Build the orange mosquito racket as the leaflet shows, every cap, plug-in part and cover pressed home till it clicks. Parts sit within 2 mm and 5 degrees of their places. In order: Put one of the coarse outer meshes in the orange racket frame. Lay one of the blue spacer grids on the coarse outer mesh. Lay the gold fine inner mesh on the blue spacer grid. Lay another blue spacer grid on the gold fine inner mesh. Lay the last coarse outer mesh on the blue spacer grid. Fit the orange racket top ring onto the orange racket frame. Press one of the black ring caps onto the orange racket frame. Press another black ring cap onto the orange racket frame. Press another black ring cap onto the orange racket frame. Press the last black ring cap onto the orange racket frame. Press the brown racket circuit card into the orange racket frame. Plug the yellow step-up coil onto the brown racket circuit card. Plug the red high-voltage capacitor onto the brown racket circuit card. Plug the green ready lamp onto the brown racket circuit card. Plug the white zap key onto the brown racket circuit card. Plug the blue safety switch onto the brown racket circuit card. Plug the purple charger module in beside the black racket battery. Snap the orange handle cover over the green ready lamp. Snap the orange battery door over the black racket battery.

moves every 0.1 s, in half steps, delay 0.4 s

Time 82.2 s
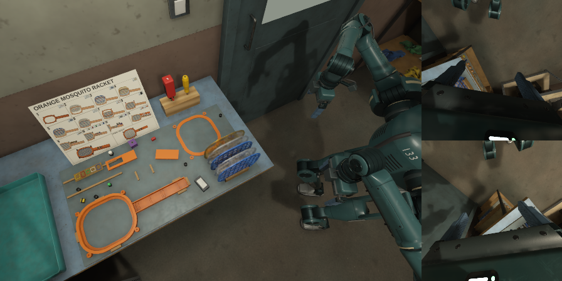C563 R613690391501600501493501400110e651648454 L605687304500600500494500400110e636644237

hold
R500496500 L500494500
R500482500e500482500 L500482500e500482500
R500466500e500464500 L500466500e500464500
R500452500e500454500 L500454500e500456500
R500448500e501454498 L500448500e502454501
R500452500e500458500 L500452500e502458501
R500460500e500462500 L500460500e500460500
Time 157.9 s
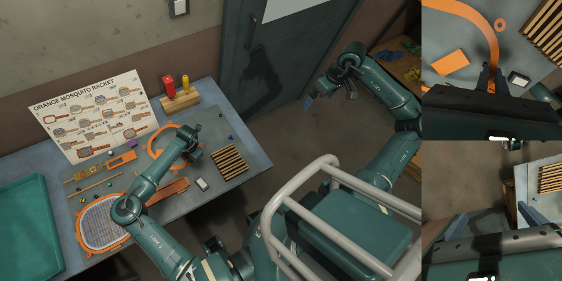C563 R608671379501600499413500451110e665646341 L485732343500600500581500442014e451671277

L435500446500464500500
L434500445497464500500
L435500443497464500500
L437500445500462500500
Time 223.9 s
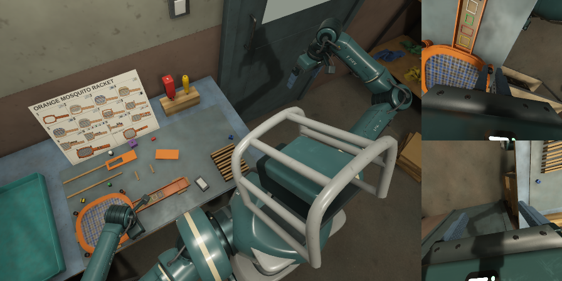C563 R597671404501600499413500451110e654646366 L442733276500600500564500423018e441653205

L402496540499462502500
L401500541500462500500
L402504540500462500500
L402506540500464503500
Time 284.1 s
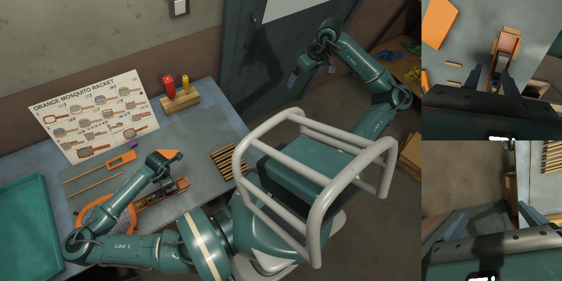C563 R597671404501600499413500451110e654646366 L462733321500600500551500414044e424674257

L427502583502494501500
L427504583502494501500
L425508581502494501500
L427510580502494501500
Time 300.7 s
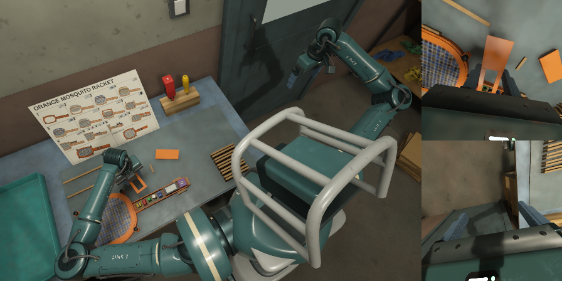C563 R597671404501600499413500451110e654646366 L431732320500600499571501571045e424672247

L515500481500462500500
L516500482500462500500
L515502481500462500500
L515502481500462500500
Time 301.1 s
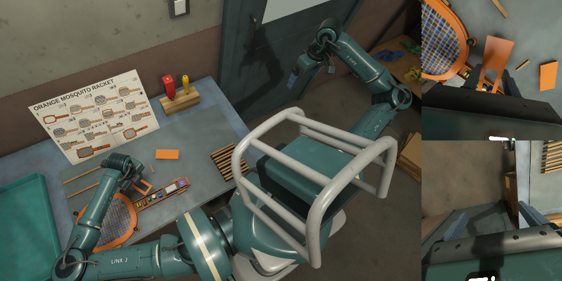C563 R597671404501600499413500451110e654646366 L434732316500600499547501588045e424670244

L515500481500462500500
L515500481498462499500
L516502480498462499500
L516502480500462500500
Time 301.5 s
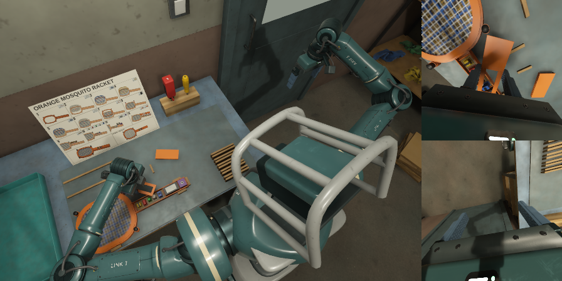C563 R597671404501600499413500451110e654646366 L438732312499600499520501598045e425670240

L515502481500462500500
L515504481500462500500
L515508481500462500500
L515510481500464500500
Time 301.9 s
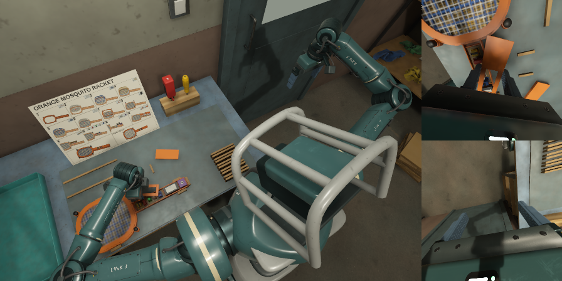C563 R597671404501600499413500451110e654646366 L441733308500600499491501600045e426669237

L511518486500472500500
L507522491500480500500
L504516495
hold
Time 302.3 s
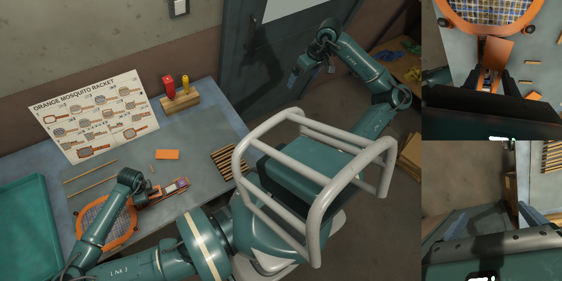C563 R597671404501600499413500451110e654646366 L445734304499600499462501593045e426668233

hold
hold
hold
L500500500500498500500
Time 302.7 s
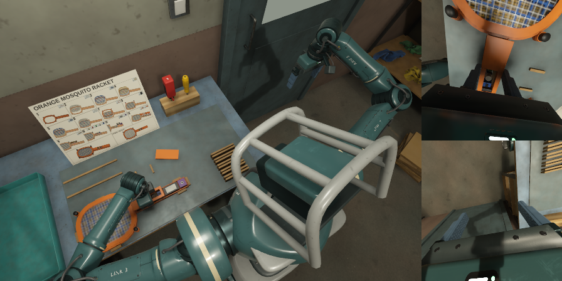C563 R597671404501600499413500451110e654646366 L446737302499600499451501587045e427668232

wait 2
L501504498
L502510497
L502510497501498498500
L500508500
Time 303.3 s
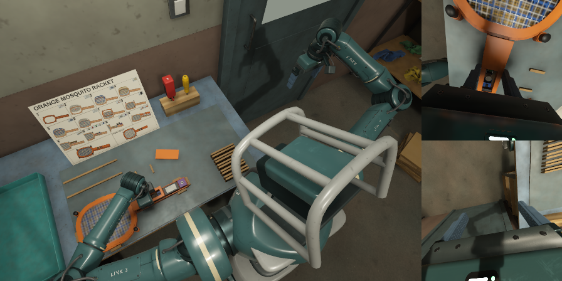C563 R597671404501600499413500451110e654646366 L446737302499600499451501587045e427668232

L500508500
L500510500
L500510500
L500512500
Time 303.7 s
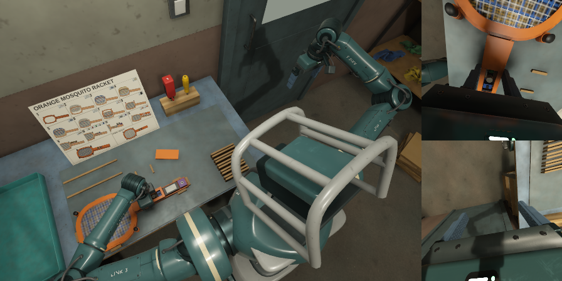C563 R597671404501600499413500451110e654646366 L447739302500600499450500587045e427669232

L500516500
L500522500
L500524500
L498528499
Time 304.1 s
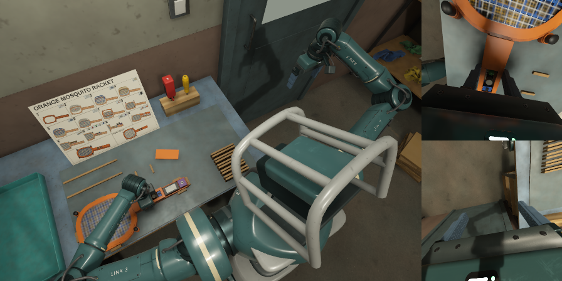C563 R597671404501600499413500451110e654646366 L446741302500600500450500587045e427669232

L498530499
hold
hold
hold
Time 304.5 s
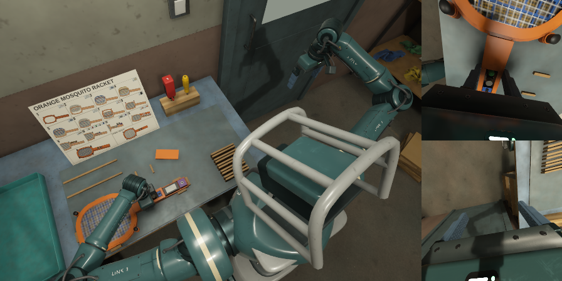C563 R598671404500600499413500451110e654646366 L446742302500600499450500587045e427669232

hold
L498520499
L498510499
L498502499
L498496499
L498494499
L500494500
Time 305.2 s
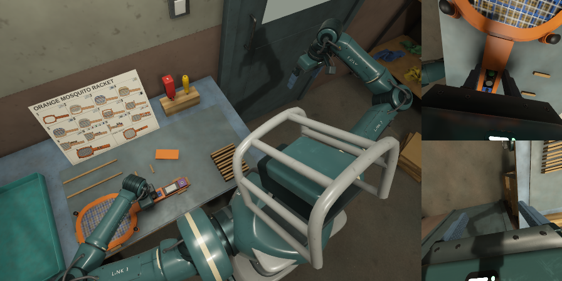C563 R598671404500600499413500451110e654646366 L446742302500600499450500587045e427670232

hold
hold
L500498500499500502500
hold
